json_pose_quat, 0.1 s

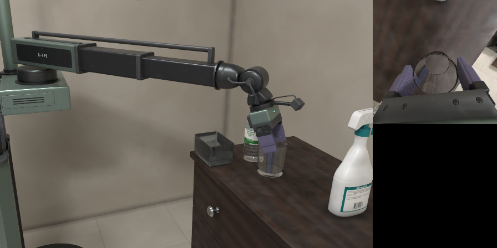R 624 -720 132, 24 -31 -92, -79 -61 0, 79. Base. Camera 28 -1470 504, 38 86 -33, 92 -39 3
{"arm": {"position": [0.624, -0.720, 0.132], "rotation": [0.089, 0.879, -0.432, 0.183], "gripper": 0.079}, "base": [0.000, 0.000, 0.000]}

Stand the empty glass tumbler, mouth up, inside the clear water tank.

{"arm": {"position": [0.624, -0.721, 0.160], "rotation": [0.090, 0.878, -0.432, 0.185], "gripper": 0.069}}
